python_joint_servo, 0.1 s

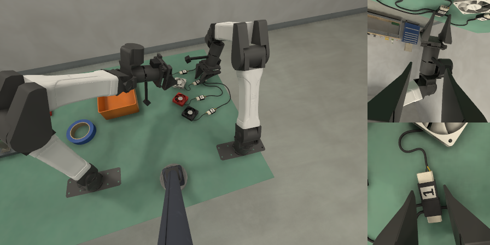R joints -1 39 78 69 76 74, 455 -223 21, -11 24 -97, 97 25 -5, 40. L joints 42 8 117 -11 64 -11, 375 -74 137, 31 -87 -37, 94 34 -1, 45. Camera -97 -15 627, 46 -11 -88, -23 -97 0
right.servo_j([-0.011, 0.688, 1.367, 1.202, 1.333, 1.296])
right.gripper.move(0.040)
left.servo_j([0.735, 0.146, 2.049, -0.196, 1.119, -0.191])
left.gripper.move(0.045)

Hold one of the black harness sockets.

right.servo_j([-0.011, 0.689, 1.394, 1.174, 1.332, 1.297])
